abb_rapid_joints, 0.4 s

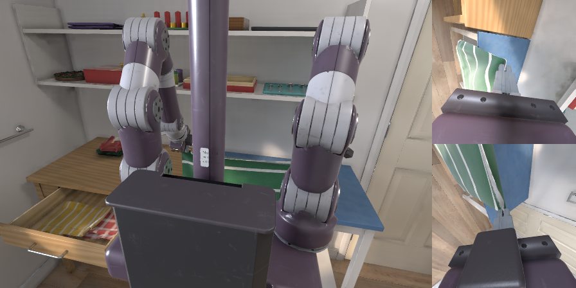R joints 12 -6 30 134 0 -20 -101, 418 -263 1120, 66 -14 -74, 75 5 66, 2. L joints 6 -5 29 134 -1 -20 -95, 421 225 1115, 66 6 -75, 75 -3 66, 2. Torso joints 810. Base. Camera -392 -88 1537, 88 20 -42, 23 -97 1
T_ROB_R: MoveAbsJ [11.8,-6.2,29.9,133.8,-0.3,-19.9,-101.1], vmax, fine, tool0;
T_ROB_R: g_MoveTo 1.8;
T_ROB_L: MoveAbsJ [5.9,-4.9,29.1,134.5,-0.8,-20.4,-95.2], vmax, fine, tool0;
T_ROB_L: g_MoveTo 2.0;
Set_torso [810.3];
Set_base [0.0,0.0,0.0];

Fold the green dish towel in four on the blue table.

T_ROB_R: MoveAbsJ [11.4,0.3,35.2,130.3,0.7,-28.4,-101.8], vmax, fine, tool0;
T_ROB_R: g_MoveTo 0.0;
T_ROB_L: MoveAbsJ [5.7,1.5,34.5,131.1,0.0,-28.9,-95.9], vmax, fine, tool0;
T_ROB_L: g_MoveTo 0.3;
Set_base [-0.1,0.2,0.0];
